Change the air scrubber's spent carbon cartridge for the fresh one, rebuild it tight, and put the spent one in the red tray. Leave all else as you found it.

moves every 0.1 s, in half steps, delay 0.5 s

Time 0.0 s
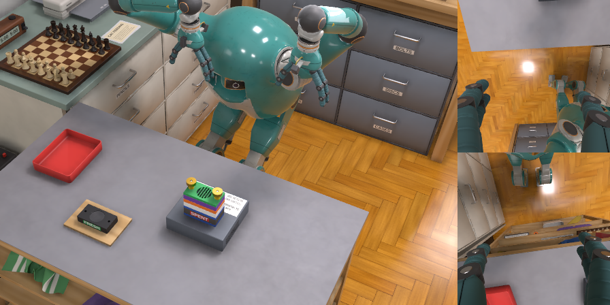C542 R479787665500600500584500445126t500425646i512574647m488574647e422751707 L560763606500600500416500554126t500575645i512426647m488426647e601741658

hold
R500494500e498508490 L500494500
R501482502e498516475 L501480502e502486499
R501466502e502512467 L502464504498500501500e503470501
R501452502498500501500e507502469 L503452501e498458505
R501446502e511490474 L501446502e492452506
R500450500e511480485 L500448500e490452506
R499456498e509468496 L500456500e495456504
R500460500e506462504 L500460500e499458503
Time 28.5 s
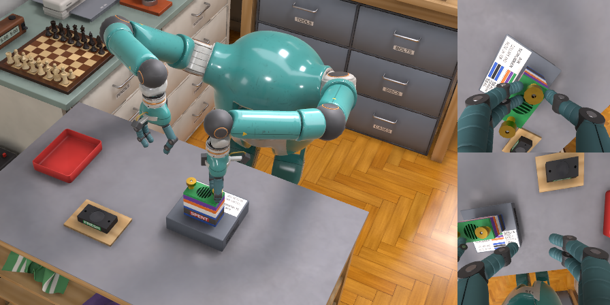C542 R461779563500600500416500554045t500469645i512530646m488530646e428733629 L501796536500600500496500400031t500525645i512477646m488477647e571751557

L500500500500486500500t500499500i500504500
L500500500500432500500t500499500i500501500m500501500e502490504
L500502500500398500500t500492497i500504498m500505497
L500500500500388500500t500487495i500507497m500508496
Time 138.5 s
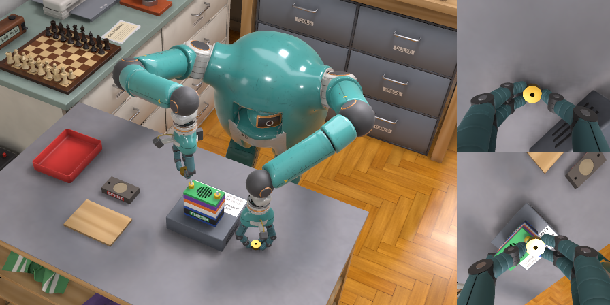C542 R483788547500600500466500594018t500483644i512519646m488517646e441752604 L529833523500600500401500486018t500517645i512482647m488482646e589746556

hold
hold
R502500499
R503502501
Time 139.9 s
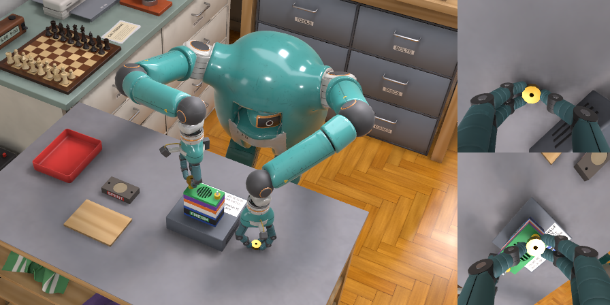C542 R485794546500600499466501594018t500483644i512519646m488517646e440755603 L528833523500600500401500486017t500516645i512482647m488483646e589746556

hold
hold
hold
hold
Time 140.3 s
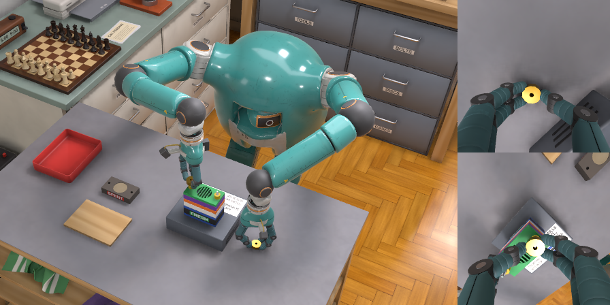C542 R485795546500600499466501594018t500482645i512518646m488517646e440756603 L528833523500600500401500486017t500516645i512482647m488483646e589746556

R500500500502546499500
R500502500503590501500
R500502500501608502500e500488506 Li500514495
R500502500498608501500
R498502501498608501500
R500502500500610500500e500486506
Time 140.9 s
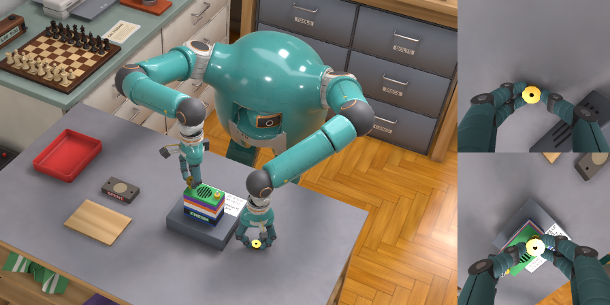C542 R485795546500600500478500598018t500482645i512518646m488517646e440756603 L528833523500600500401500486017t500516645i512482647m488483646e589746556

R501502502500610500500
R501502502500610500500
R501502502499608498500e499486507
R501502502498608501500
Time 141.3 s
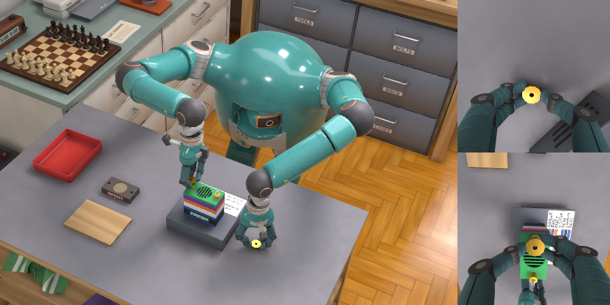C542 R485795545500600500546500589018t500482645i512518646m488517646e441754603 L528833523500600500401500486017t500516645i512482647m488483646e589746556

R502500504498608501500
R503502503500610500500
R503502503500608500500e503484507
R503502503500608500500
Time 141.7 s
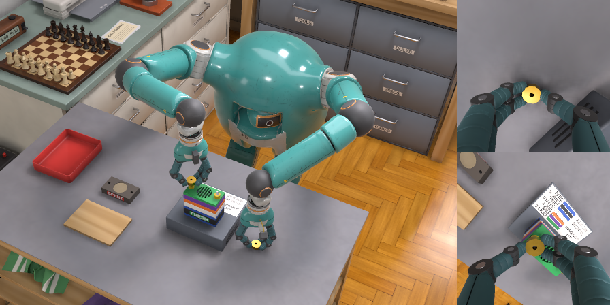C542 R484795546500600501598500518018t500482645i512518646m488516646e441750605 L528833523500600500401500486017t500516645i512482647m488483646e589746556

R503502503499610498500
R504502500499608498500e504484505
R504502500500610500500
R504502500500608500500
